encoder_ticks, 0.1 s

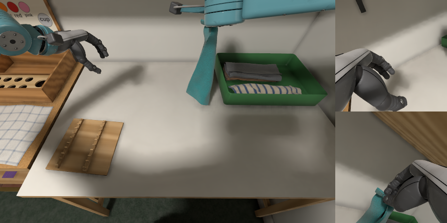R joints 126 24 -113 100 42 -79 113, 658 -122 317, 53 -2 -85, 78 -37 50, 0, tips 14 42 123, 19 57 125, 4 56 125. L joints 83 58 -67 103 70 -49 48, 603 211 222, 12 -43 -89, -98 9 -17, 53, tips 15 -13 124, 21 -81 125, 4 -81 125. Torso joints 253. Base. Head 0 52. Camera 166 0 521, 62 0 -78, 0 -100 0
3483,2317,763,3188,2528,1150,3335,0,14,42,123,19,57,125,4,56,125,2991,2711,1281,3223,2843,1493,2596,53,15,-13,124,21,-81,125,4,-81,125,253,0,0,2048,2048,2635

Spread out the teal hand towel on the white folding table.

3483,2317,763,3188,2528,1149,3335,0,18,62,113,19,40,118,5,49,121,2991,2711,1281,3224,2843,1493,2596,53,15,-13,124,21,-81,125,4,-81,125,253,0,0,2048,2048,2636
